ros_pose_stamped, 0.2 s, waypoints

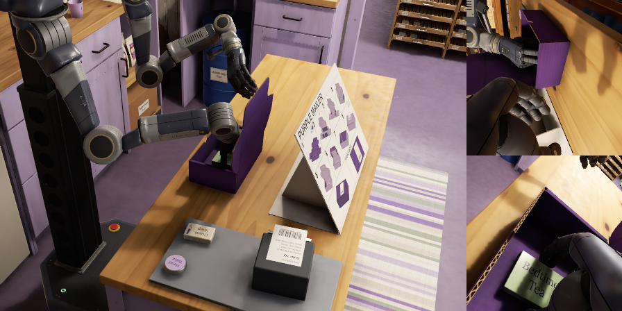R 501 -10 919, 0 0 -100, 2 100 0, 66, tips 15 6 124, 24 87 125, 7 87 125, -10 40 60, -21 39 54. L 472 258 1007, 74 -1 -67, 2 100 0, 40, tips 15 -19 124, 21 -75 126, 4 -74 125, -13 -74 122, -28 -77 109. Base. Camera 897 -1153 1810, -26 77 -59, 94 35 4
right_pose: {position: {x: 0.5009, y: -0.0100, z: 0.9189}, orientation: {x: 0.011, y: 1.000, z: -0.001, w: 0.000}}
right_gripper: {position: 0.0658}
right_thumb: {thumb_x: 0.0151, thumb_y: 0.0062, thumb_z: 0.1245}
right_index: {index_x: 0.0241, index_y: 0.0870, index_z: 0.1254}
right_middle: {middle_x: 0.0067, middle_y: 0.0870, middle_z: 0.1249}
right_ring: {ring_x: -0.0099, ring_y: 0.0399, ring_z: 0.0595}
right_little: {little_x: -0.0214, little_y: 0.0391, little_z: 0.0541}
left_pose: {position: {x: 0.4720, y: 0.2583, z: 1.0073}, orientation: {x: 0.009, y: 0.913, z: -0.004, w: 0.407}}
left_gripper: {position: 0.0404}
left_thumb: {thumb_x: 0.0146, thumb_y: -0.0190, thumb_z: 0.1239}
left_index: {index_x: 0.0207, index_y: -0.0746, index_z: 0.1258}
left_middle: {middle_x: 0.0039, middle_y: -0.0742, middle_z: 0.1255}
left_ring: {ring_x: -0.0125, ring_y: -0.0743, ring_z: 0.1219}
left_little: {little_x: -0.0275, little_y: -0.0769, little_z: 0.1093}
base: {forward: 0.0000, left: 0.0000, turn_left: 0.000}

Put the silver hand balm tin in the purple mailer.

right_pose: {position: {x: 0.5009, y: -0.0100, z: 0.9191}, orientation: {x: 0.015, y: 1.000, z: -0.001, w: 0.001}}
right_gripper: {position: 0.0667}
right_thumb: {thumb_x: 0.0152, thumb_y: 0.0055, thumb_z: 0.1244}
right_index: {index_x: 0.0240, index_y: 0.0874, index_z: 0.1254}
right_middle: {middle_x: 0.0067, middle_y: 0.0874, middle_z: 0.1249}
right_ring: {ring_x: -0.0099, ring_y: 0.0402, ring_z: 0.0633}
right_little: {little_x: -0.0215, little_y: 0.0391, little_z: 0.0574}
left_pose: {position: {x: 0.4722, y: 0.2586, z: 1.0071}, orientation: {x: 0.009, y: 0.913, z: -0.004, w: 0.407}}
left_gripper: {position: 0.0398}
left_thumb: {thumb_x: 0.0142, thumb_y: -0.0194, thumb_z: 0.1239}
left_index: {index_x: 0.0207, index_y: -0.0741, index_z: 0.1251}
left_middle: {middle_x: 0.0040, middle_y: -0.0739, middle_z: 0.1248}
base: {forward: -0.0002, left: 0.0000, turn_left: 0.000}
